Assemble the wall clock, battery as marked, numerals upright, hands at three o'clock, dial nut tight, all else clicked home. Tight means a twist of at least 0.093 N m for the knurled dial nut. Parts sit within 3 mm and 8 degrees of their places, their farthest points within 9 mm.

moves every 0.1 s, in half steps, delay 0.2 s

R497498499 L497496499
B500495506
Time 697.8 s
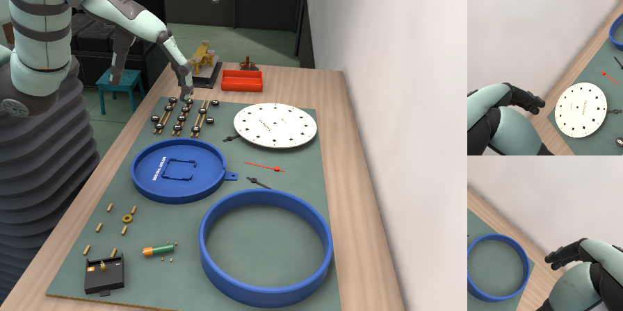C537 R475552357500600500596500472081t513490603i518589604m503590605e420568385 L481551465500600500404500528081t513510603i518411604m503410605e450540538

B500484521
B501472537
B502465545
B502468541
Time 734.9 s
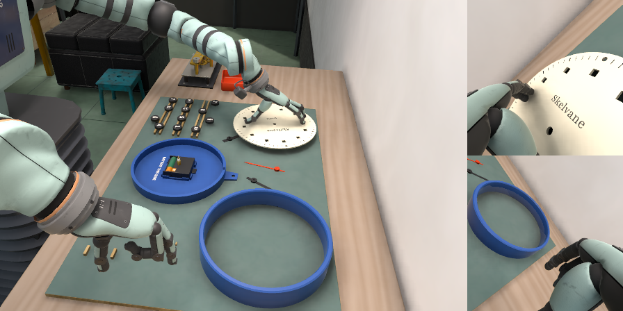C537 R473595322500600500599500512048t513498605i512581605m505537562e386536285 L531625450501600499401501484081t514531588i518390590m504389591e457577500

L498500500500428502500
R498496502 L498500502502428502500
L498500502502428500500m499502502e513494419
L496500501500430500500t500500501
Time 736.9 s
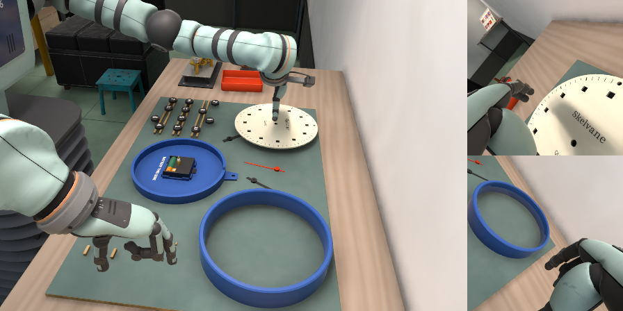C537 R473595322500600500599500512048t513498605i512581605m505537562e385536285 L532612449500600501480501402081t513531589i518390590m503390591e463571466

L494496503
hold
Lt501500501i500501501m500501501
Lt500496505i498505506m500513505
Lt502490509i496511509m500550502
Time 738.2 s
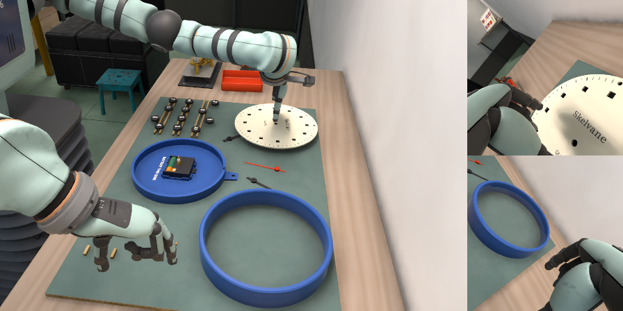C537 R473595322500600500599500512048t513498605i512581605m505537562e385536285 L532612449500600501480501402061t513511603i513412604m505463563e463571466

Rt500495499i500506499
Rt500493499i500507499
Rt500493499i500505499
hold
hold
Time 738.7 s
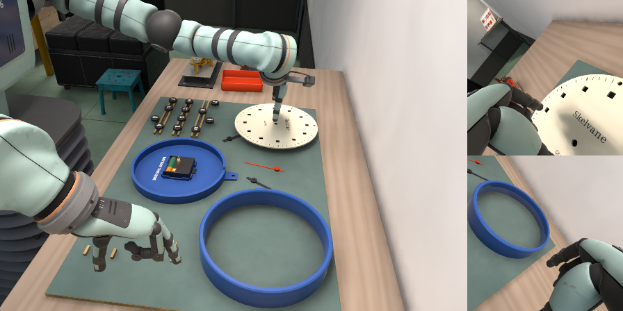C537 R473595322500600500599500512061t512489603i512589604m505537562e385536285 L532612449500600501480501402060t513511603i513412604m505464563e463571466

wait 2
R509498521t500505501i500495501 L498496512500518500500t500495501i500505501e500504530
R522502545500504500500t500509500 L500498526500538500500
R536506572500506500500t500508500 L502500542498558500500i500505501
R547508591500506500500t500504501i500497501 L505500554498576502500t500495500i500502499
R552508600500506498500t500508502i500490502m500500499 L506500560500586502500t500488502i500506501m500500499
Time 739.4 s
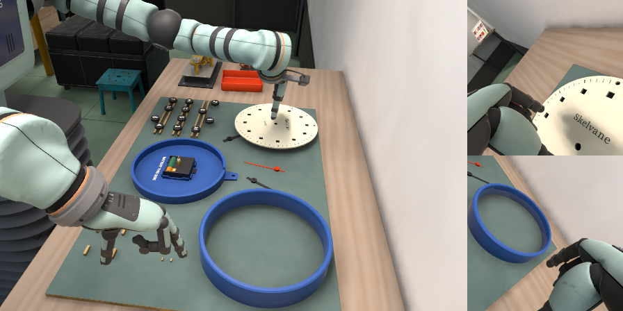C537 R477595328500600500599500510052t513495604i512584605m505537562e394543286 L532612453501600501461501408053t513506604i513419606m505464563e462574480

R552510602500508498500t500501500i500497499m499500500 L506498560498590500500t500498500i500496499m500500499
R554510602500508498500t500507500i500494501m500500499 L504498560498594500500t500496500i500499499
R555510604500508498500t501513500i501489501m500500497 L506498562498594500500t500482500i500511501m500500498
R555510604500508500500t500497499i500503499m501500500 L508504557498588500500t500502499i500494498m500500501
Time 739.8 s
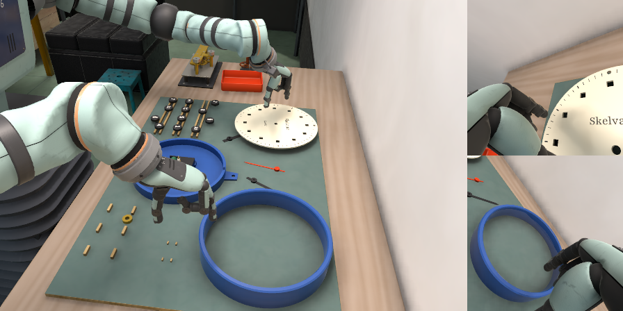C537 R489598350500600500600500505043t513501605i512577606m505537562e416555296 L534612465500600500413500451043t513500605i513424607m505464562e456574507

R554512602500508500500m500500501 L507510552498576500500t500501500i500496499m500500501
R554512602500508498500 L505522534498546500500t500489499i500508500m500500499
R554510600500508498500 L502530512498518500500t502468496i502529498m500500497
R554510600500508498500 L498518500t503462492i503535494
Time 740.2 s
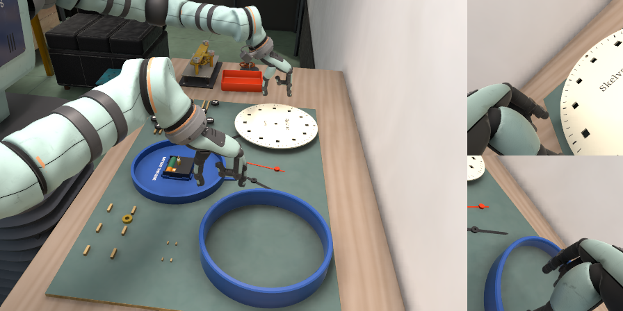C537 R501601373499600500600501499044t513501604i513578605m505537562e436561315 L536615477500600501400500510040t513497605i513425607m505464562e449573519

R554512600502506498500 Lm500500497
R552512600502506498500 Lt501488496m500500497
R554510600502508498500 Lt497538503i497460500m500500503
R554510598502508498500 Lt497537504i497463501
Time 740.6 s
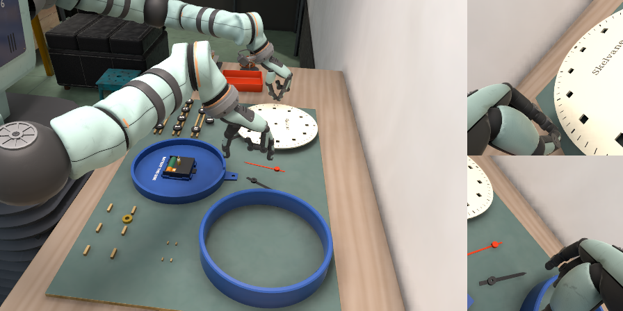C537 R514604395500600500600500493048t513498604i513581605m505537562e448563339 L536619477499600500401499514000t515464600i515457605m505464558e448574519

R551516594500508498500 Lt498531503i498470501m500500503
R540530571 Lt500516499i499488497m500500502
R526544545502502498500 L498496498
R513546518
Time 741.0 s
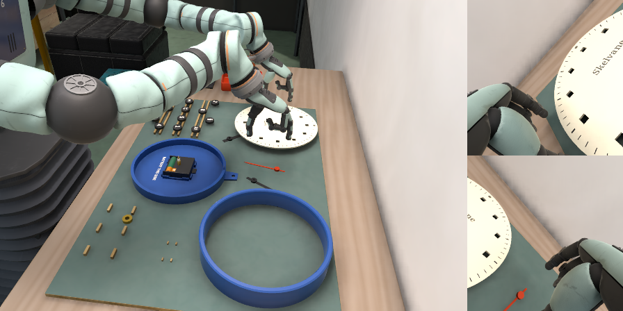C537 R526608417499600499599501488048t513498604i513581605m505537562e450561368 L536619478499600500401499514041t513497605i513422606m505464561e448574519

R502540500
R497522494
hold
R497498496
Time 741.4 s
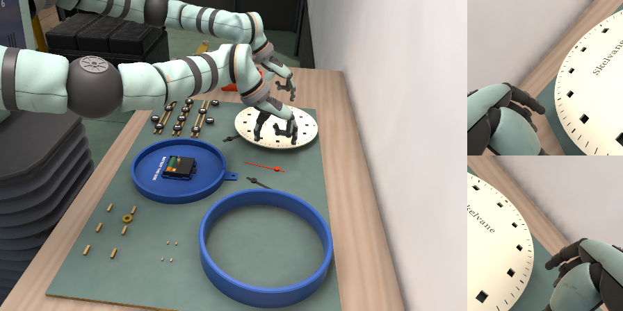C537 R528618422499600500599501487048t513498604i513581605m505537562e448564376 L536619477499600500401499514048t513502604i513419604m505464562e449574519

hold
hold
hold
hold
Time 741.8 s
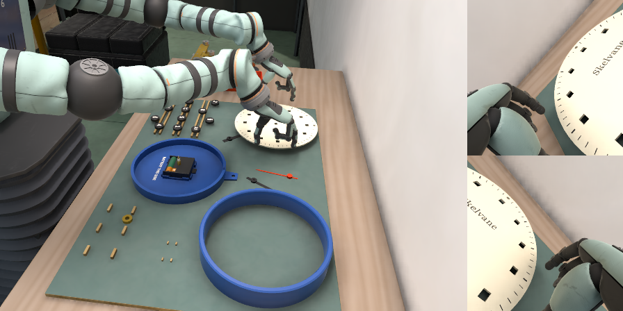C537 R529619422500600500599500487048t513498604i513581605m505537562e448564376 L536619478499600500401499514048t513502604i513419604m505464562e448574519

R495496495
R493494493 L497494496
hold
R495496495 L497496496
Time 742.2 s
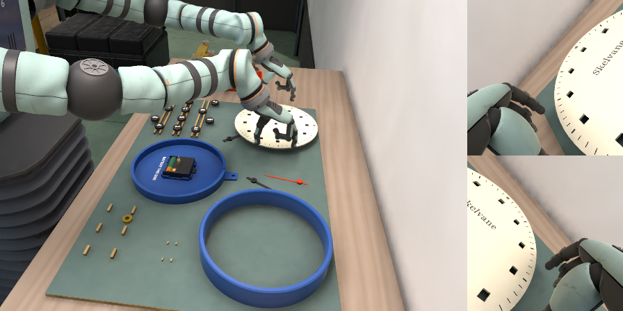C537 R529618421500600500599500487048t513498604i513581605m505537562e448564375 L536619478499600500401499514048t513502604i513419604m505464562e449574519

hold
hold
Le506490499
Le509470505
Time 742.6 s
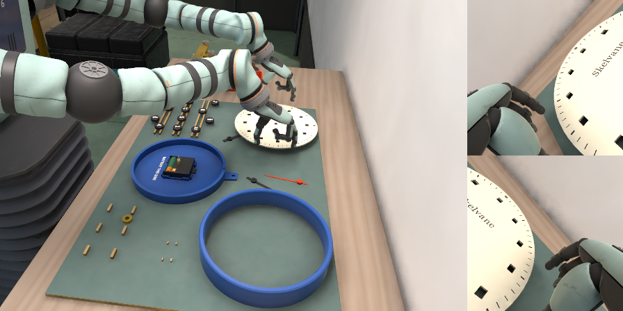C537 R528618421500600500599500487048t513498604i513581605m505537562e448564374 L536619477499600500401499514048t513502604i513419604m505464562e449574518

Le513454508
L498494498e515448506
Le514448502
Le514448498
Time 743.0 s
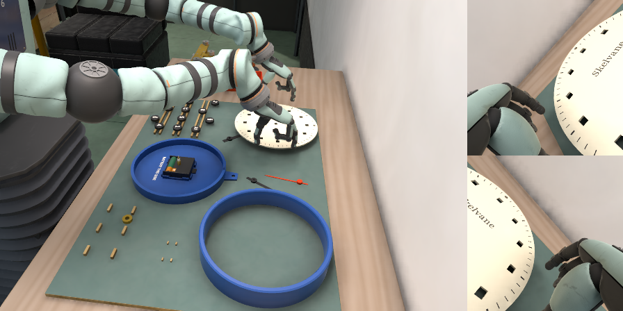C537 R528618421500600500599500487048t513498604i513581605m505537562e448564374 L536619477499600500401499514048t513502604i513419604m505464562e451565521

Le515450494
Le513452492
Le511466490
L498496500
